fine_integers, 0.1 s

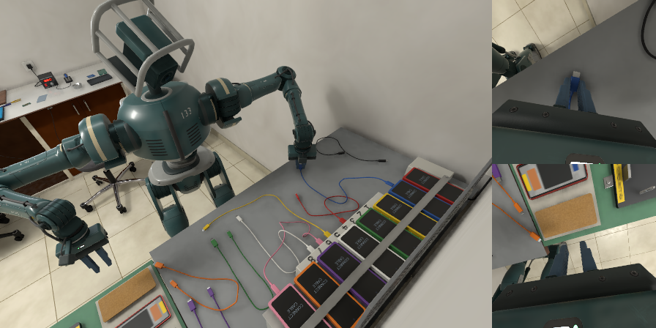R 332 -329 118, 17 4 -99, 14 -99 -1, 23. L 205 461 14, -18 11 -98, 51 86 0, 15. Base. Camera 852 -43 766, -70 27 -66, 44 89 -10
33181,-32949,11840,-30981,-2109,-2671,2316,20466,46144,1385,-7747,-28298,-835,1481,0,0,0

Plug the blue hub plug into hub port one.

33223,-32882,11869,-30990,-2112,-2664,2316,20771,46200,3585,-8242,-28167,-888,0,-4,-2,0
